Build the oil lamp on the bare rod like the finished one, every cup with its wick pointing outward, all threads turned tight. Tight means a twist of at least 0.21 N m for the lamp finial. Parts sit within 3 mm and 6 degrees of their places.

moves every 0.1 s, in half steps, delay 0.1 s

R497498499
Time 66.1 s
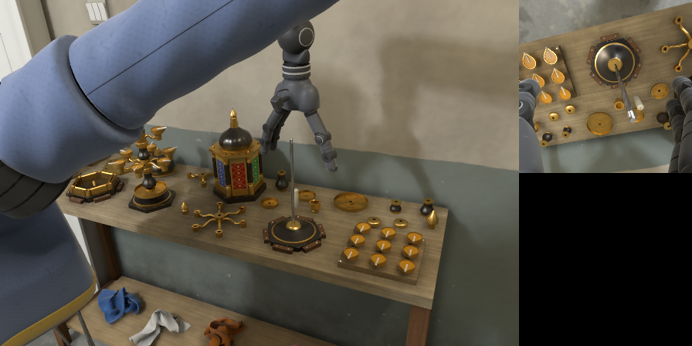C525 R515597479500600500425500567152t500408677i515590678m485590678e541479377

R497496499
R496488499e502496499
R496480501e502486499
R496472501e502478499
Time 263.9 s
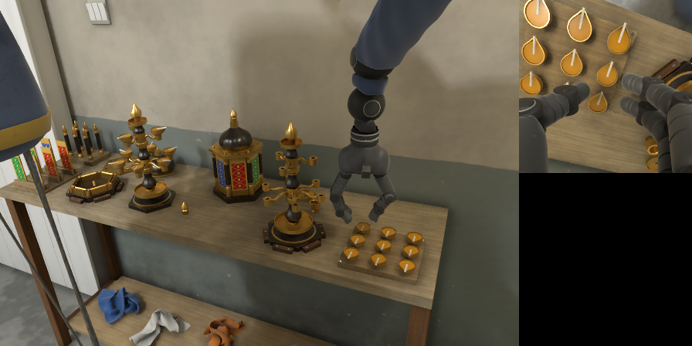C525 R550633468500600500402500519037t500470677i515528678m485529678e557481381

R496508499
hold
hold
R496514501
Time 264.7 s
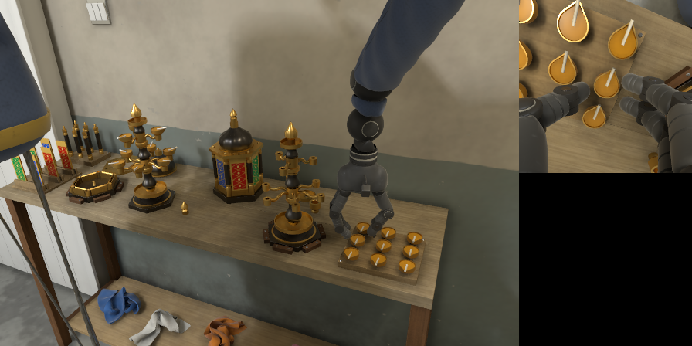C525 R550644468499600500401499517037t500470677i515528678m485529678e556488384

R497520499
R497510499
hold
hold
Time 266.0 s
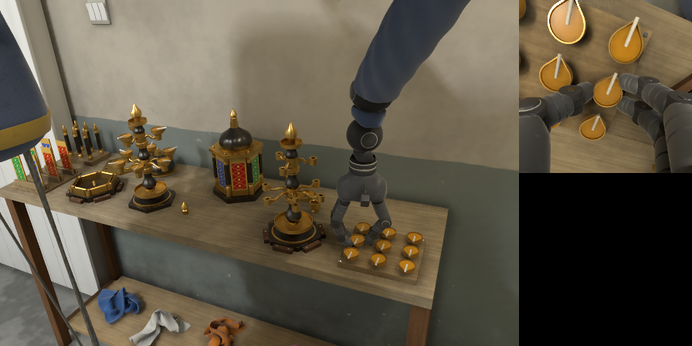C525 R550649468499600500401499517025t500476677i515524678m485524678e556491385

Rt500520492i500484494m500484494
hold
Ri500485495
Rm500485495
R496492501
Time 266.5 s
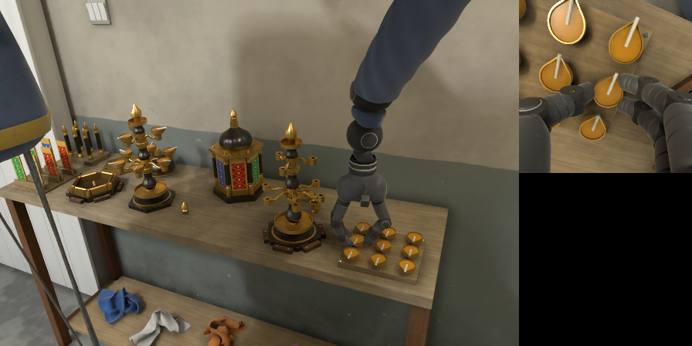C525 R550649468499600500401499517024t500477676i515523678m485524678e556491385

R496476501e503486501
R499454503e505472496
R505432515500508500500
R513420532500520500500
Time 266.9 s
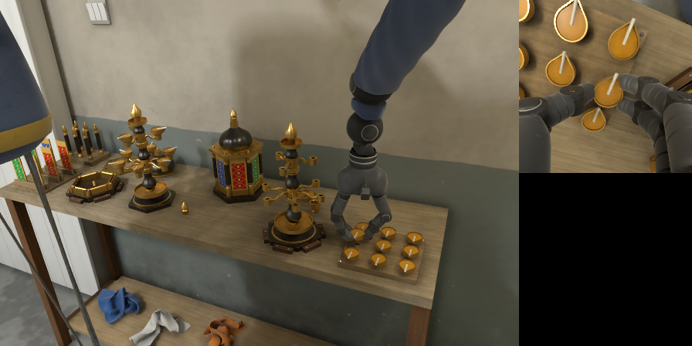C525 R550643468500600500402500518024t500477676i515523678m485524678e556487384

R508416554500536500500
R496420571500548500500
R479426583500552500500e494484553
R465430585500550500500e492486564
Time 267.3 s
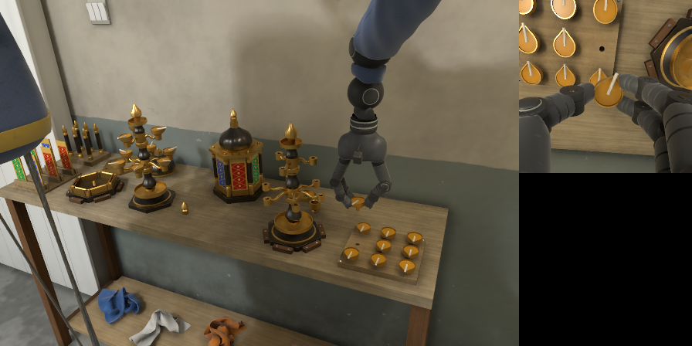C525 R551626480500600501410499545024t500477676i515523678m485524678e557482387

R449438580499546498500e490490565
R438442574500546500500e489496563
R431446570500546500500e488500557
R424446568500544500500e485500562
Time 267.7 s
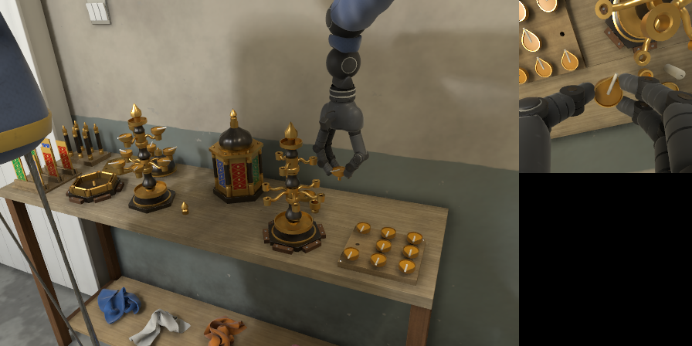C525 R541613497500600501431500572024t500477676i515523678m485524678e555478399

R415454562500544500500e484500560
R412458557500546500500e482506561
R407462550500548500500e482506554
R398468543500552500500e481510555
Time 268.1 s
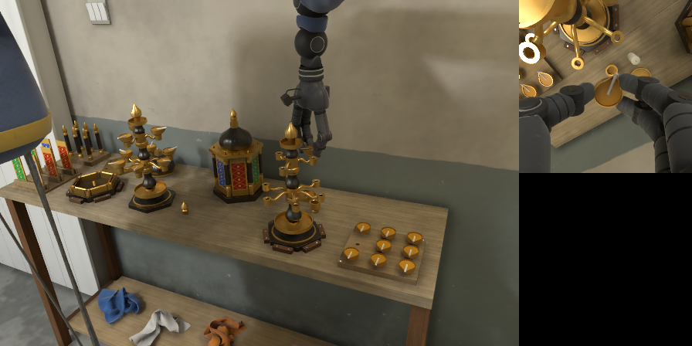C525 R523604510500600501459500591024t500477676i515523678m485524678e552478411

R395486521500556500500e482512548
R394496500501560502500e487496536
R414520464501558502500e495508510
R433534440501554502500e504528482
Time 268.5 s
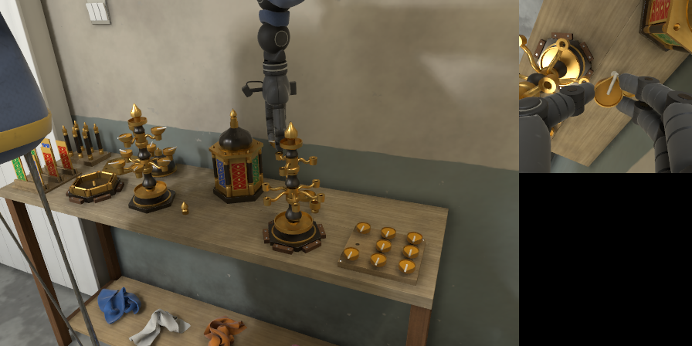C525 R502602513500600501499499600024t500477676i515523678m485524678e548478422

R464542430500532500500
R487536441500512500500
R497518467
R496506489499500503500
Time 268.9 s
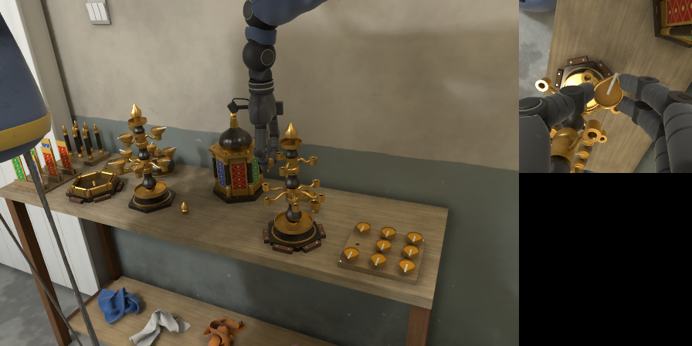C525 R496610500501600501519499598024t500477676i515523678m485524678e550484417

hold
hold
R496498495
R496500487
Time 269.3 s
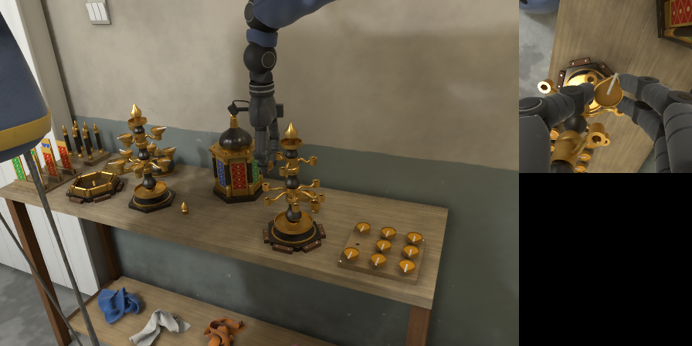C525 R496611500500600500519500598024t500477676i515523678m485524678e550484416

R492504477
R492506475503498501500t500519493m500484495
R490506478
R492504484
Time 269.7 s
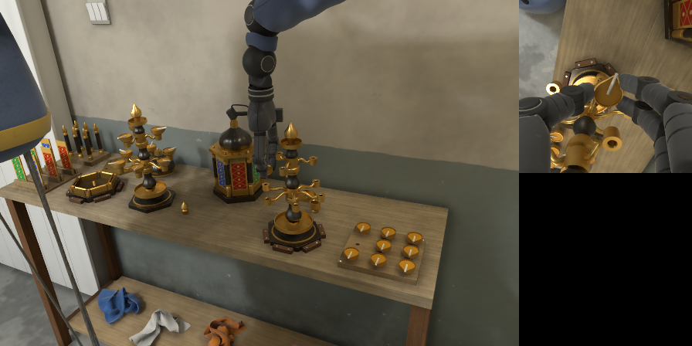C525 R495612496499600502518499598024t500477676i515523678m485524678e551486412

R495506491
R497508497
R496508499
R498508501
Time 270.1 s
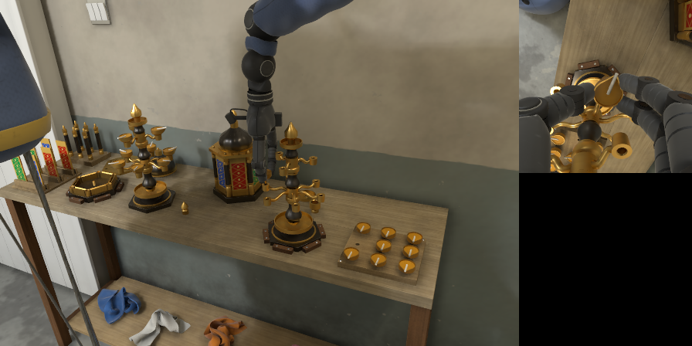C525 R494614494499600502518499598024t500477676i515523678m485524678e551487410

hold
hold
R496496499
hold
R496498499
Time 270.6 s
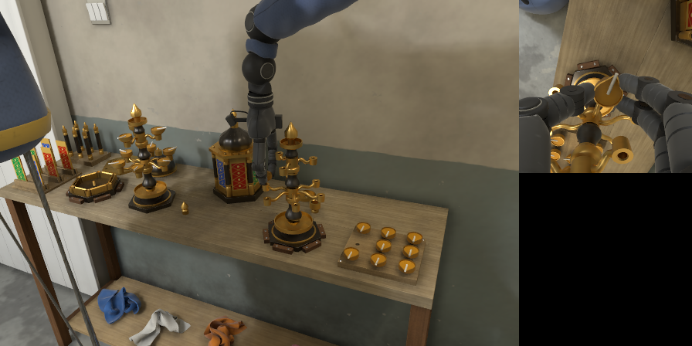C525 R494615494499600502518499598024t500477676i515523678m485524678e551488410

R496504499
R496510499e501504497
R495512497e501504497
R495508497
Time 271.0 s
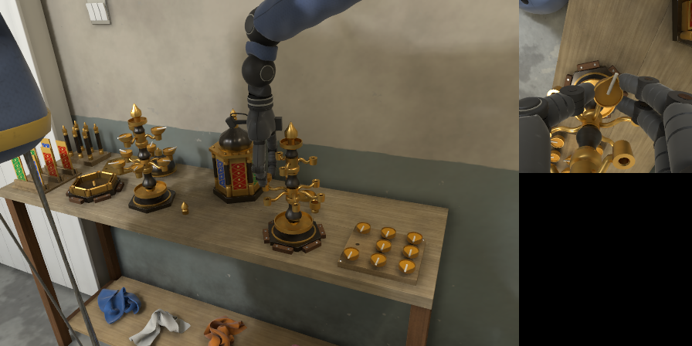C525 R494617494499600502518499598024t500477676i515523678m485524678e551488411

R494504496
hold
hold
hold
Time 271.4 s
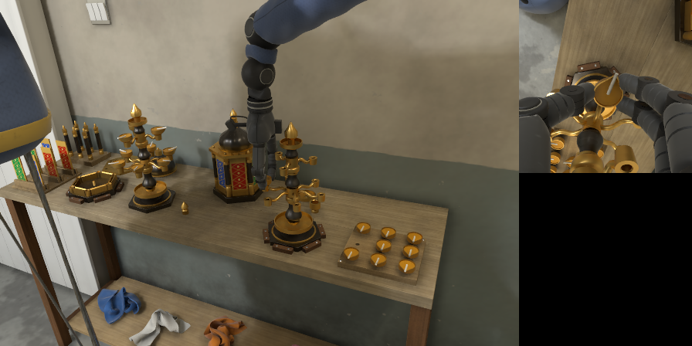C525 R494618494499600502518499598024t500477676i515523678m485524678e551489411

Rt500509497i500492497m500492497
R496496501t500501500i500499500m500499500
Rt500499500i500502500m500501500
Rt500498500i500503500m500503500
R498498501t500497500i500504500m500504500
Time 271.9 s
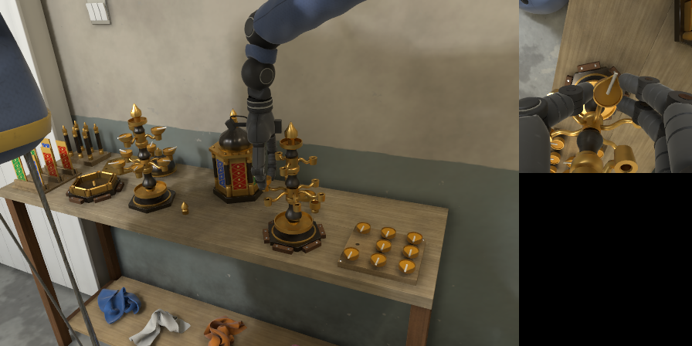C525 R494618494499600502518499598027t500475677i515524678m485525678e551489411

Rt500497500i500504500m500504500
Ri500502500m500502500
Rt500498500i500501500
R497494499t500498500
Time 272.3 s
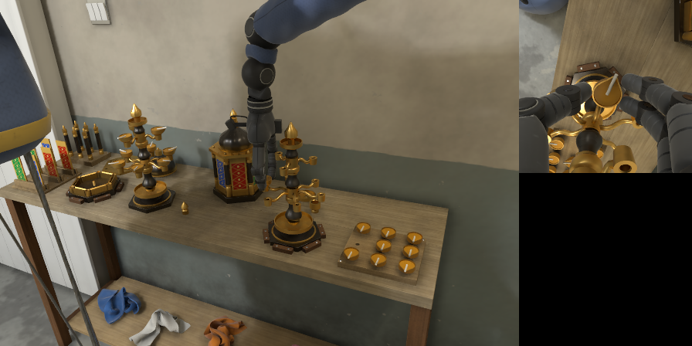C525 R494618494499600502518499598034t500472677i515528678m485529678e551489411

R496474499
R492454496500498500500
R475444475500488500500
R461446446500476500500e510468473
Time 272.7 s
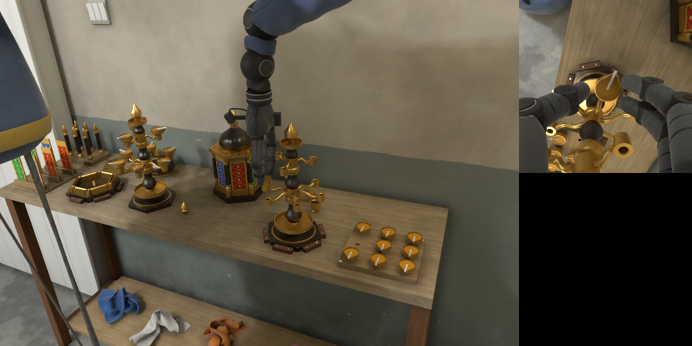C525 R493612493499600502517498599036t500470677i515528678m485529678e551486410

R473460418500466500500e514472449
R495476398498462501500e521482417
R515488389498462501500e521486398
R529496391497464499500
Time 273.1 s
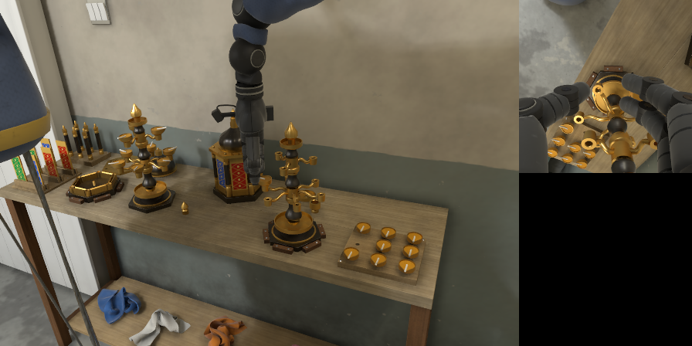C525 R490605475499600502492498600036t500470677i515528678m485529678e555481399

R545504402497464499500
R562512414497464499500
R578522436498466501500e503498391
R590534455497466499500e500500413
